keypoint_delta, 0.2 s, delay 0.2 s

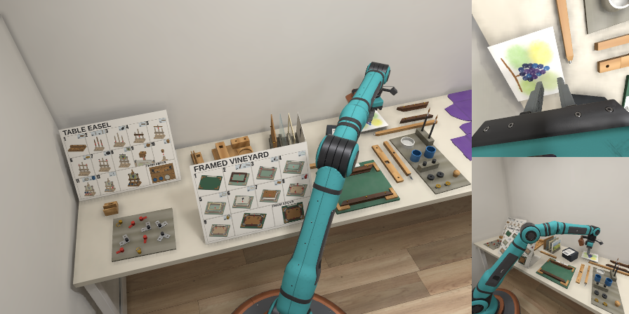R 516 1152 1382, 0 100 0, 20 0 -98, 28. Base. Camera 2008, -5 70 71, 100 6 0

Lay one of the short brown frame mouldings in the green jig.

R501501500 B500443499
